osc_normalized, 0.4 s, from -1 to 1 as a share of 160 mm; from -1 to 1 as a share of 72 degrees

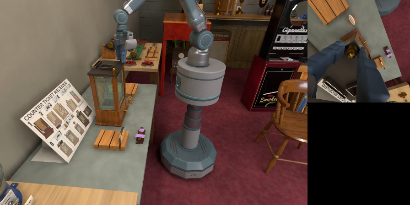R 549 139 363, 1 1 -100, -57 82 0, 35. Base. Camera 432 1265 743, -6 -85 -52, -100 6 2

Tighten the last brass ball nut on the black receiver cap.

[-0.039, -0.075, -0.005, -0.006, -0.004, 0.677, 0.23, 0.000, 0.000, 0.000]
